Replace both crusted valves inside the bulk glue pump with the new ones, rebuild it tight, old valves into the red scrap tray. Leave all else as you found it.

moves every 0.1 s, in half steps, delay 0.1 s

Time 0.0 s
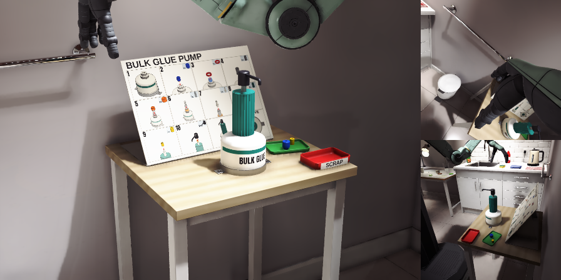C520 R443559550500600500447500585115t519487648i527625649m505626650r484626645e538544529

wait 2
Ri501500500m501500500r500488501
Ri502500500m502500500r500451492
Ri503500500m502500500r502431465
Rm502500500r503443438
Rr504475447
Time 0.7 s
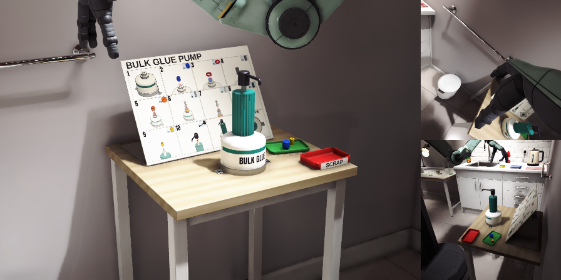C520 R443559550500600500447500585115t519487648i530625649m507626650r484561622e538544529

hold
Rr500500492
Ri500499500
R510502508500496500500t500504501i500494501m500496500
R524506521500490500500t500507501i500491501m500493500
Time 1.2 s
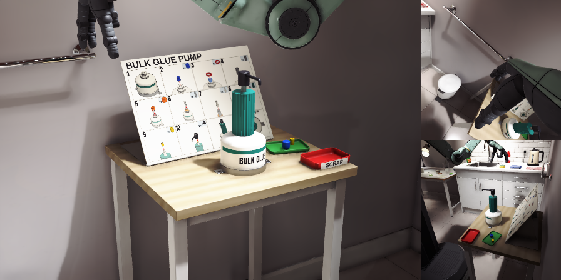C520 R443559550500600500446500584115t519487648i530624649m508626650r487548580e538544529

R543512539500484500500t500509501i500489500m500490500
R563516554500478500500t500510500i500490500m500490500
R577518565500472500500t500510500i500490500m500490500
R581516568500468500500t500510500i500490500m500489500
R582514570500468500500t500510500i500490500m500489500
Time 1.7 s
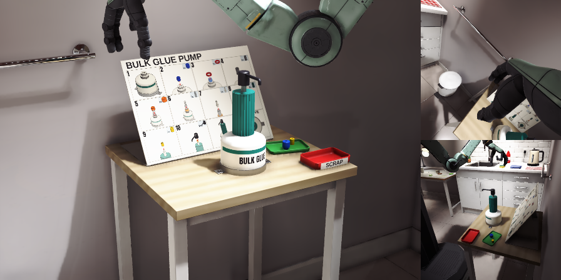C520 R456563562500600500432500574090t520501649i530608650m508612650r487548580e551554536

R582514570500470498500t500511500i500490500m500489500
R582514570500470498500t500511500i500490500m500490500
R582512570500470498500t500510500i500495500m500494500
R582512570500468500500t500503500i500496500m500495500
R582514570500468500500t500502500m500495500
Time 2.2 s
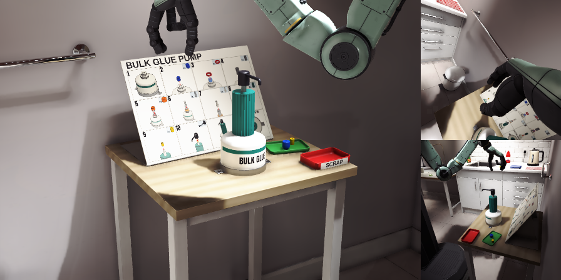C520 R479566581500600500413500550058t520517649i530593650m508595650r487548580e570563546

R582516570500470498500t500498500i500499500m500499500
R580520570500470498500t500509499i500495499m500496499r500500498
R580526570500470498500t500501500i501500500m500499500r500500499
R579530568500468498500t500503500i500499500m500498500
R574538562500470500500t500499500i500502500m500501500r500500501
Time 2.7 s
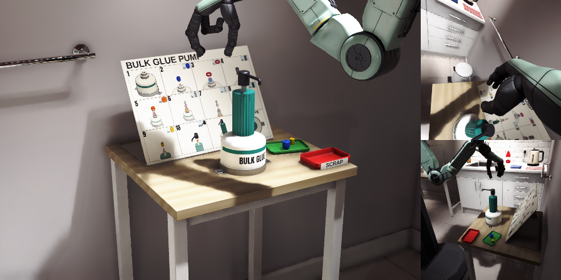C520 R504572603500600500402500518049t520522649i531589650m508590650r487548579e583566553

R564546556500472500500
R548544541501478498500
R531534525501484498500
R516522513
hold
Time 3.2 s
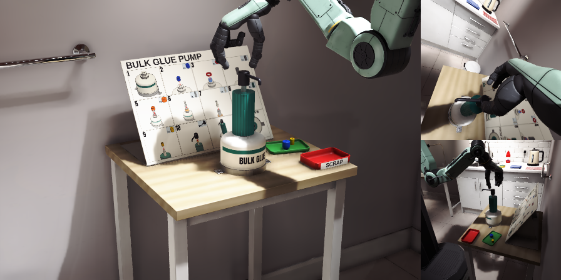C520 R518583614499600500400499497050t520522648i531591650m508591649r487548580e590566557

R500500500500500500500
hold
hold
R500500500
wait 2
R513512503t500502500i500499500m500499500
R522524505t500505500i500496500m500496500
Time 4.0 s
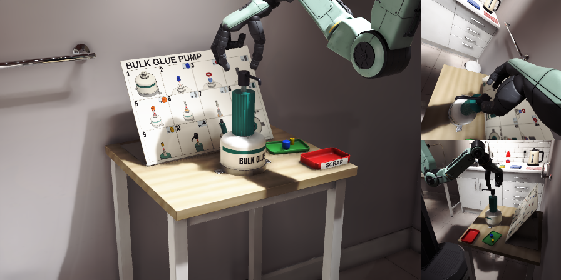C520 R518584615500600500400500496050t520522648i531591650m508591649r487548580e590566557

R517532504
R507532502t500504500i500496500m500496500
R500520500t500503500i500496500m500496500
Rt500503500i500496500m500496500
Rt499503500i500496500m500496500
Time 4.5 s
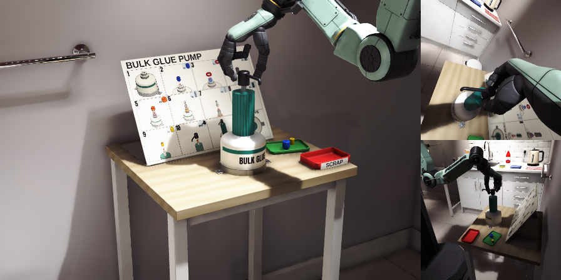C520 R522591616500600500400500496039t520527648i531585650m508586649r487549580e593568555

Rt499503500i500496500m500496500
Rt500504500i500496500m500496500
Rt500504500i500496500m500496500
Rt500504500i500496500m500496500
Rt500504500i500496500m500496500
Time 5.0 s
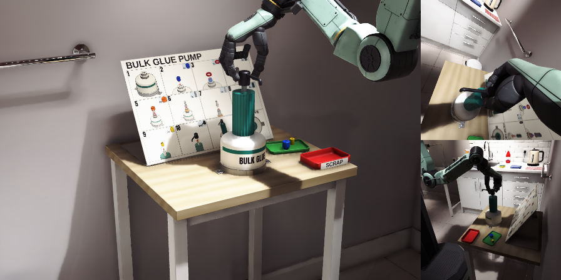C520 R522591616500600500400500496027t520532649i531579650m508579649r487549580e593568555

Rt500501500i500501500m500496500
Rt500499500i500501500m500496500
Rt500501500i500498500m500501500
Rt501514496i499492498m500496498r500500498
Rt502522494i499489497m500492497r500500496
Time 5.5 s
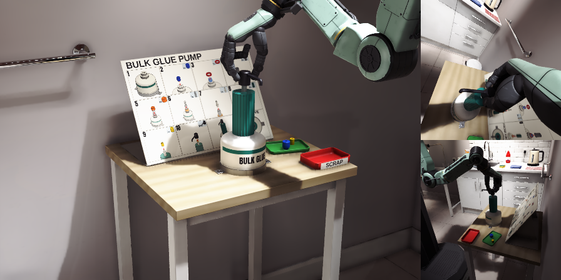C520 R521591616500600500400500496024t519533649i531578650m508575650r487549580e593567555

Rt502523493i498488497m500490496
Rt503523493i498487496m499489496r500500496
R502498500i498486496r500500497
R502494500r500500497
R500490500m500489495r500501497
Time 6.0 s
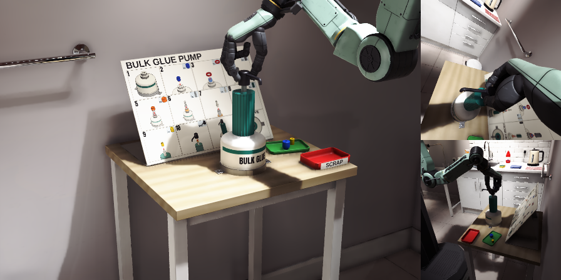C520 R522591616500600500400500496019t520537648i531577650m507574649r487549574e593568555

R500486500t503525491i497485495m500488494r500501497
R500482500502500500500t503528489i497484494m500486493r500501497
R500478500t504532488i497482494m500484493r500501497
R502484500t503531488
Rt503527490i497485495m500487494r499501498
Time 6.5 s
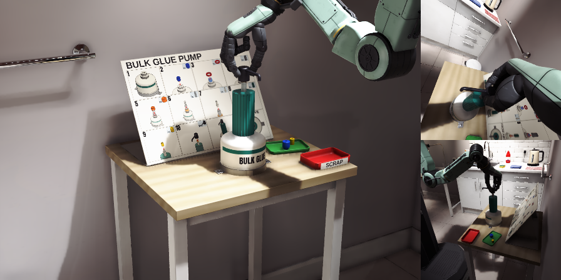C520 R521587616500600501400500496018t520538648i531576650m508574649r487550569e592567556

Rr499501499
hold
Rt503526491
R501486498t502521493i497487496m499489496
R500470498500502500500t502518494i498489496m499491496
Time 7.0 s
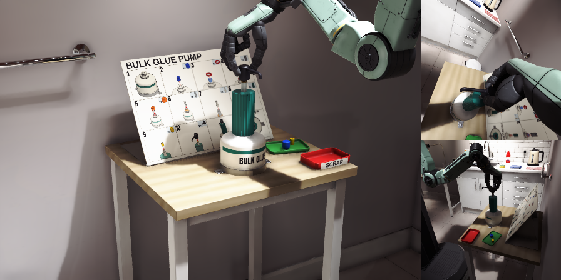C520 R522587616500600500400500496018t520538648i532576650m508575649r486551567e592567556

R490464492500504500500t502516496i498490497
R479466483500506500500t501511497i498492497m500494497
R465490468500508500500t501511497
R453524454500510498500t501511497i499493498m501495498
R445550448500512500500t501512497
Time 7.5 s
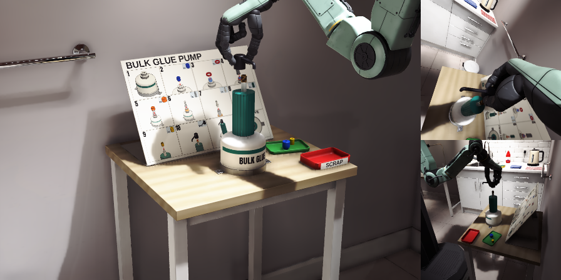C520 R517580612500600501400500501020t520536648i531576650m507574649r486551567e590567556

R445564448500514502500t501514496i499492498
R448572451500514502500t501515496i498491498m500493498
R453576454500514502500
R456580456500514502500t501514496
R456582458500514502500i498491497
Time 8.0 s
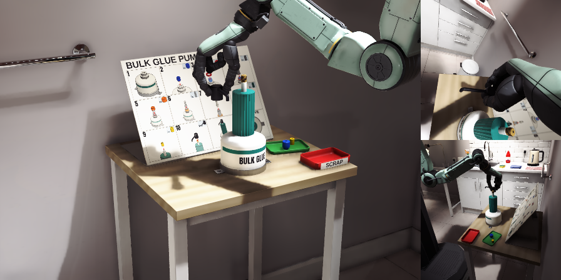C520 R502598598501600500401501514020t520537648i531576650m508575650r486551567e592569544

R459584461500514502500
R460586463500514502500
R464590466500514502500
R469592469500514502500
R475594473500514502500
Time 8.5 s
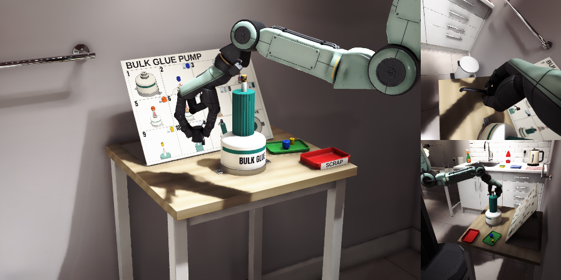C520 R492619588501600500403501526019t520537648i531576650m508574650r486551567e594570539

R478594479500514502500
R486580487500510502500
R494562493500508502500
R500542498500506502500
R500528500
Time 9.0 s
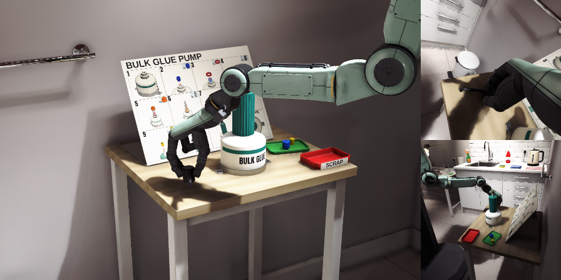C520 R486644582501600500407501537019t520537648i531576650m508574650r486551567e591570538

R500516502
hold
hold
R500502500500502500500t501512497i498493498m499494497
Rt501506499i499497499m500497499
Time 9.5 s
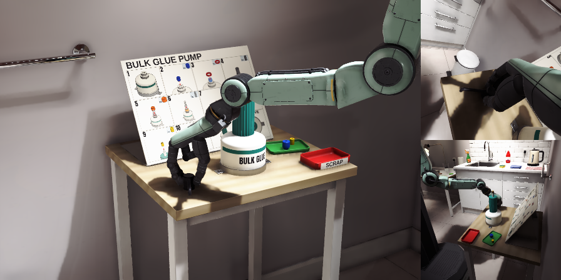C520 R486648582500600500408500538019t520536648i531576650m508574650r486551567e591570539

R500500500500502500500t500499500i501500500m501500500
Ri500501500m501501500
Rm500501500
Rt500500499i499501500m500501500
Rt500499500i500502500m500502500
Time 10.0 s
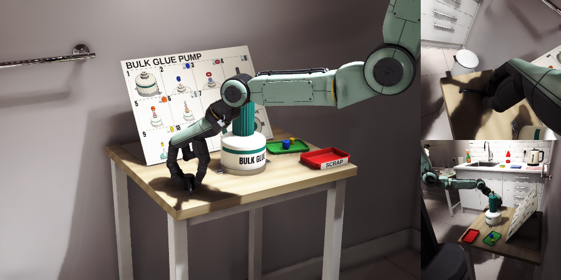C520 R486648582500600500408500540023t520534649i531578650m508575650r486551567e591570539

R500492500500498500500t500495500i500506500m500507500r500499502
R500480500t500491500i500508500m500511500r500498506
R503458503500502500500t500494500i500505500m500507500r501499506
R510440508500506500500t500503500i500497500m500498500r501498510
R523424519500510500500t500506500i499494500
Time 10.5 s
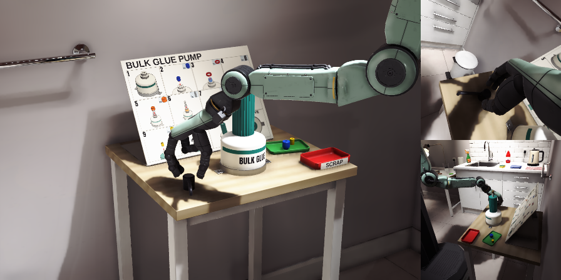C520 R486641583500600500408499540039t520527648i531585650m509585650r486550574e592570538

R535414532500512502500t500506500i499494500m500495500
R543410540500514502500t500502500i500498500m500499500r500500501
R548414543500516502500t500506499i500497499m500497499r500501498
R549414545502516501500t500501500i500499500m500499500r500501500
R549416547502514500500t500502500i500498500m500498500
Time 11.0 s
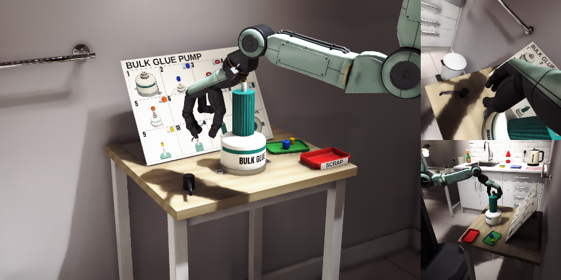C520 R497617592497600501414497552024t520535648i531578650m509579649r487549579e599571535

R550416549502514500500t500498501i500501501m500500501r500500501
R552418549502516501500i500501500
R554420550502516501500
R556424550502516500500
R554430550502514500500
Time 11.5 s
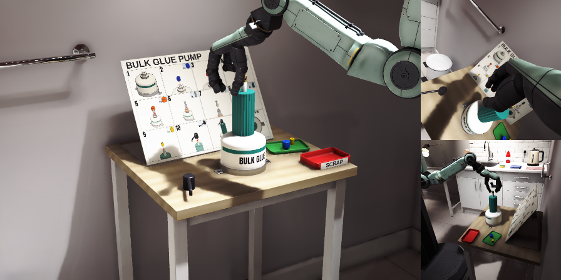C520 R511594605495600504423494563026t520534649i531578650m509579650r487549580e601571536

R549442547502512500500
R536468536500510500500
R522492523
R511502512501502498500
hold
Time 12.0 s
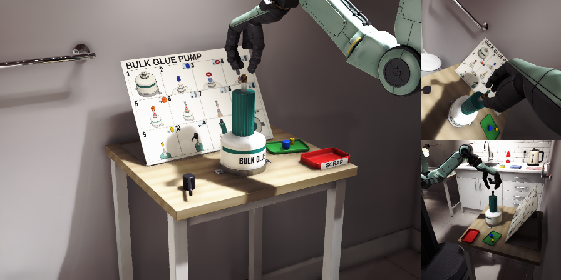C520 R522584615495600504428493570026t520534649i531578650m509579650r487549580e600571539

hold
hold
hold
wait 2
R500512500
R500524500t500503500i500498500m500497500
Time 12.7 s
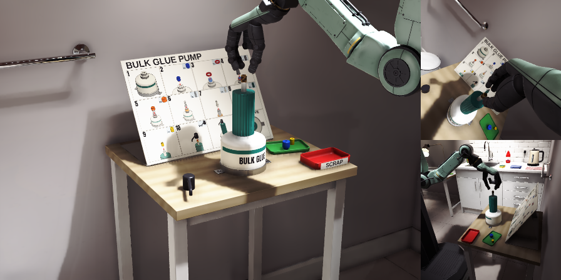C520 R522585615495600505429493570026t520534649i531578650m509579650r487549580e600571539

R500528500t500506500i500495500m500494500
R500524500i500495500m500494500
R500514498t500505500i500494500m500494500
Rt500505500i500494500m500494500
Rt500505500i500494500m500494500
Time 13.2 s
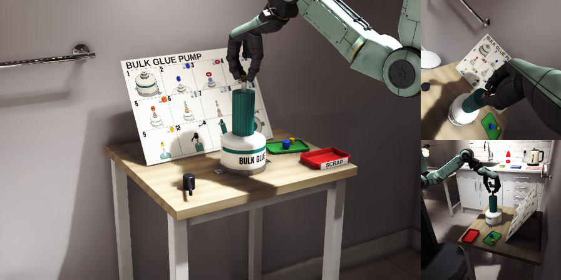C520 R522591615496600505429493570014t520540649i531573650m509572650r487549580e602571537

Rt499505500i500494500m500494500
Rt500501499i500499499m500498499
Rt500506498i499498499m499498498r500500499
Rt501511496i499496498m499496497r500500496
Rt501513496i499494498m499495497
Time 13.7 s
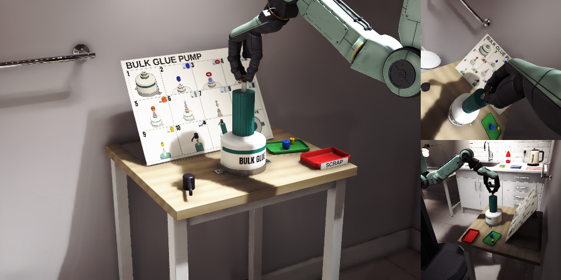C520 R522590615495600505429493570006t520542649i531568650m508567650r487549580e602571537

Rm500495498r500500496
Rt502510497r500500497
Ri498493498r500500497
Rr500500497
Rm500497499r500501497
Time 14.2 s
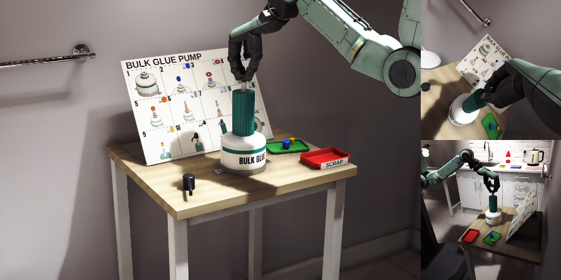C520 R522591615495600505429493570002t520545648i531568650m508565649r487549573e602571537

hold
R500498500r500501497
R500484502500504502500
R504472501500510502500
R521474503500518500500r499501498
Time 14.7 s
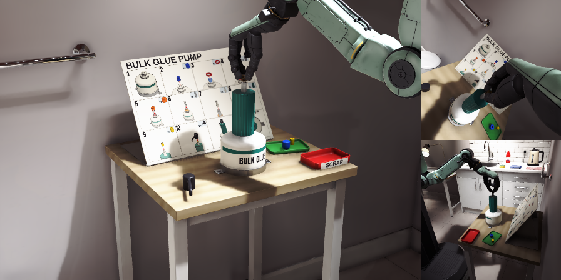C520 R522589615495600505430493571003t520545648i531568650m508565649r487550569e602571537

R538484505500526498500
R551502507500532500500
R560520507500536500500
R562530507500536500500
R558532508500536500500
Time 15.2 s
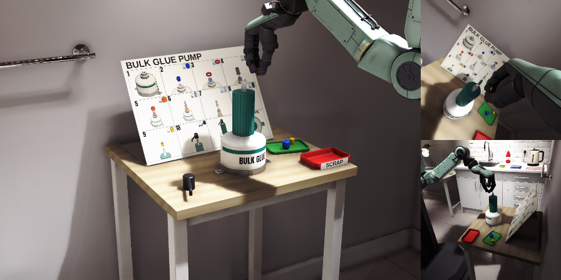C520 R531587616496600506447493584003t520545648i531568650m508565649r486551567e606571532

R556536508500536498500
R554538509500536498500
R553540507500536498500
R553542507501536498500
R551542507502536500500
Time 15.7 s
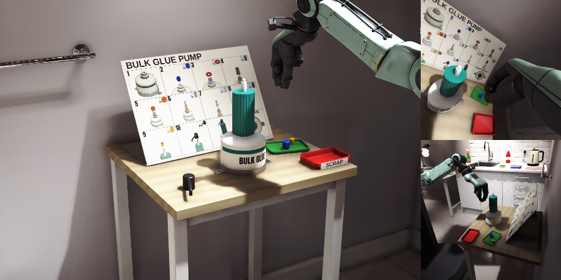C520 R549598619498600506483494598003t520545648i531568650m508565649r486551567e612571525

R549544506500536500500
R547544507500536498500
R548546508500536498500
R548548508501536498500
R545548507501536498500i498492497m500498499r500501500
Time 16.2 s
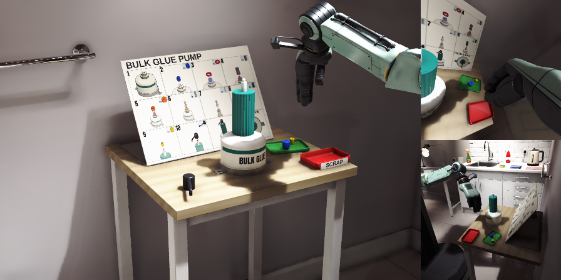C520 R563610621501600506518494598003t520545648i531568650m508565649r486551567e615571521

R543550506500536500500
R541550506500536500500
R538552505500536498500
R536554505500536498500
R530558505500536500500
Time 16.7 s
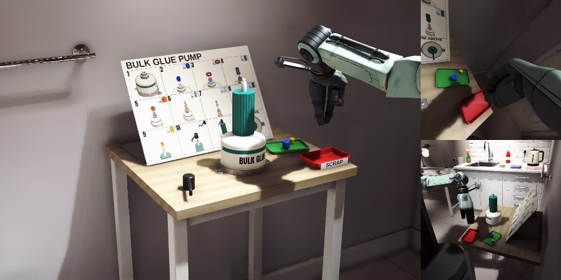C520 R575624623503600506551494586003t520545648i531568650m508565649r486552567e613571522

R524558504500534500500
R515546502501526498500
R508532500500518498500
R502516500500510500500
R500504500
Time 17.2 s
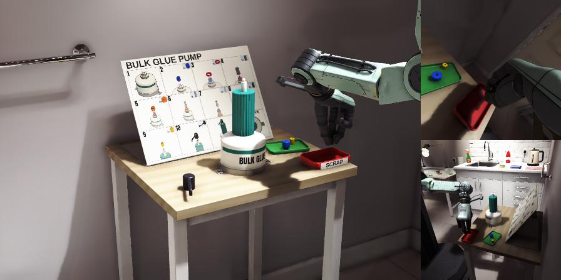C520 R581638624505600505573493568003t520545648i531568650m508565649r486552567e609571528

R500500500
hold
R500502500
R496514501
R494528500
R496534499
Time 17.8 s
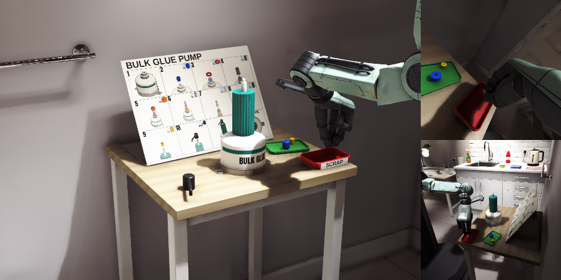C520 R580640624505600505574493567003t520545648i531568650m508565649r486552567e609571529

R498534500
R500528500
R500520500
R500510500
hold
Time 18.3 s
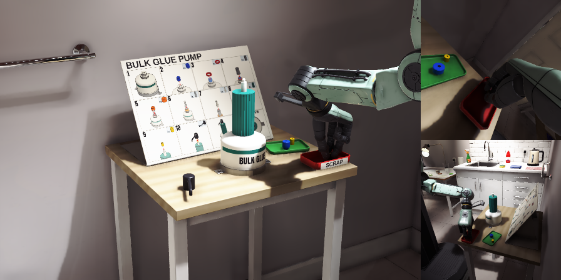C520 R580648624505600505574493567003t520545648i531568650m508565649r486552567e607571530

hold
R500500498500498500500t501507498i499494498m500499500
Rt500502499i500498499
R500500500500498500500t500499500i500501500m500501500
hold
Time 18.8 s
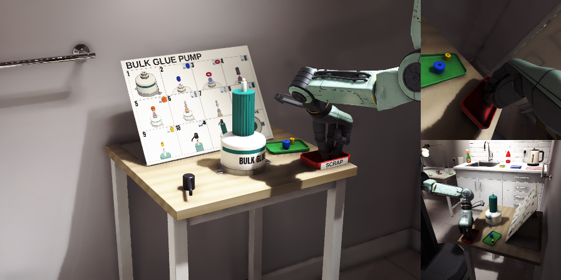C520 R580649623505600505573493568003t519544648i531568650m508566650r486552567e608571530

Ri499501500m500501500
Rt500499500m500501500
R500498500t500497500i500503500m500504500
R500490500t500493500i500506500m500509500r500498504
R500478500500502500500t500499500i500501500m500503500r500498506
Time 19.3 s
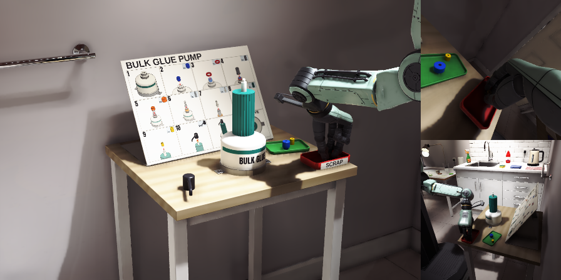C520 R580648623505600505573493568010t519541648i530572650m508569650r486552567e608571530

R496454499500500500500t500497500i500502499m500503500r500499506
R491430498t500495500i500504499m500505500r501499506
R476414496500496500500t500491500i500508500m500509500r501499506
R459408494498492500500t500490500i500510500m500510500r500499505
R443410494498492499500t500489500i500510500m500510500r500499503
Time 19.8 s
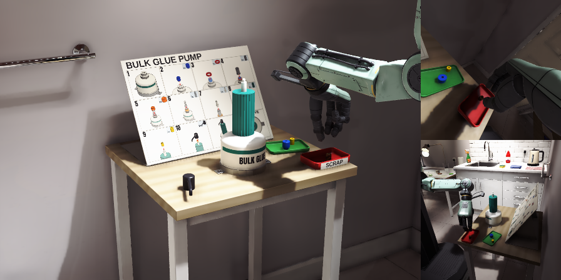C520 R576631623504600505571493570029t519532649i530580650m508580650r487549578e609571528

R432414493498494500500t500489500i500511500m500511500
R425418490496494501500t500489500i500511500m500511500
R421424489496494501500t500489500i500511500m500511500
R416428488496492501500i500508500m500508500
R415432489497492503500
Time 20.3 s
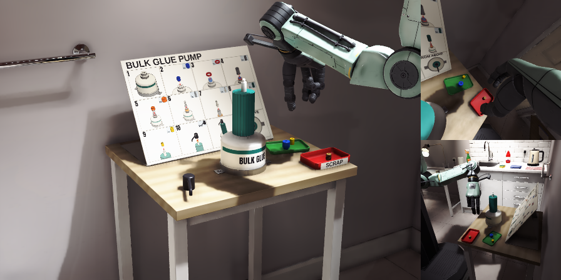C520 R556608620504600504567495574063t519515649i530597650m508597650r487548580e602571536

R413438489499484502500
R413444489498474500500
R412450487496470501500
R415456489497472503500
R427470490497480503500
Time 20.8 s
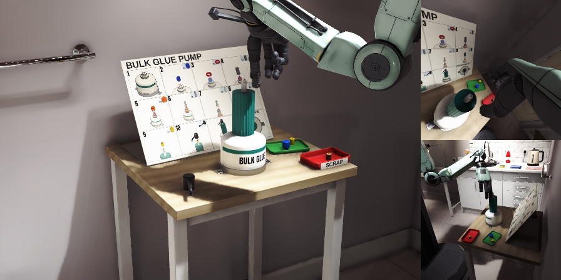C520 R532592617502600503550497587068t519513649i530600650m508600650r487548580e588569543

R440486493497488503500
R464514495499500502500
R489542499498510500500
R500562500499518502500
R502572501499522502500t500503500i500499500m500499500
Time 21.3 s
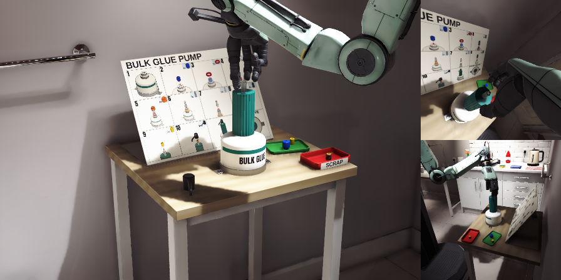C520 R521595615501600501548499588068t519513649i530600650m508600650r487548580e580567546

R500562500498516500500t500506500i500495500m500495500
R500542500
R500520500500502502500t500505500i500495500m500495500
Rt500504500i500495500m500495500
Ri500495500m500495500
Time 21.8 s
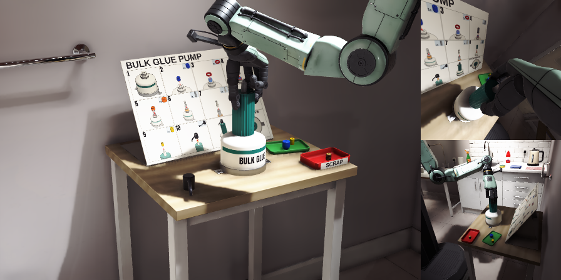C520 R521607615500600500557500582056t519519649i530594650m508594650r487548580e581567546

R500500500t500503500i500495500m500495500
Rt500499500i500501500m500495500
Rt501509499i500496499m500497499r500500499
Rt502521496i499490498m500492497r500500497
Rt503531493i499485498m499487496r500500496
Ri499485498r500500496
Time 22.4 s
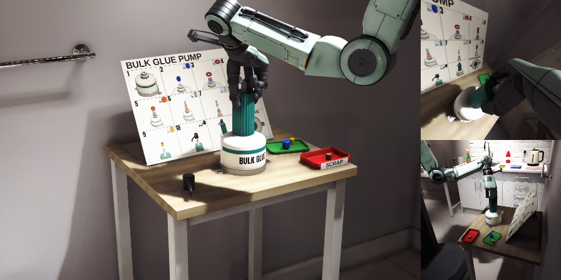C520 R521607615500600500557500582050t519521648i531591650m508590649r487548578e581567546

Rt503530493i499483497m500485496r500500497
Rm500485496r500500497
Ri498484497r500500497
Rr500501497
Rr500501497
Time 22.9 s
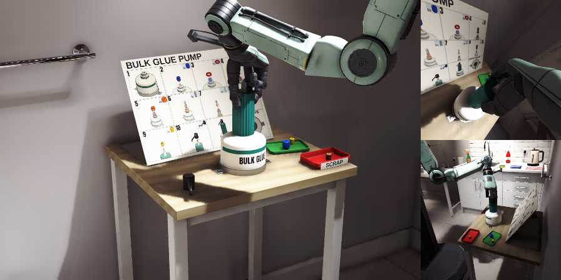C520 R521607615500600500557500582048t519522648i531590650m508589649r487548572e581567546

hold
R498500500500494500500r500501497
R499500502500484500500
R499500502500458500500
R496500501500430500500t501531492m500487496r500502499
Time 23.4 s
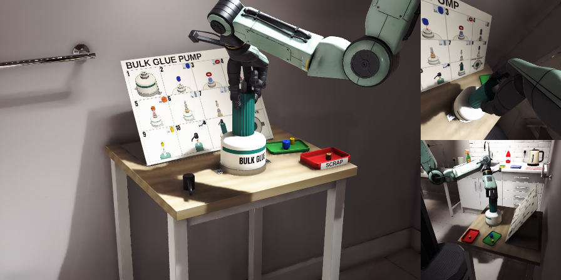C520 R521607615500600500549500587048t521522649i530590650m507588649r487550568e582567545

R496498501500420502500
R496500501500422502500
R496500501500428502500
R498500499500434502500
R498500499500438502500
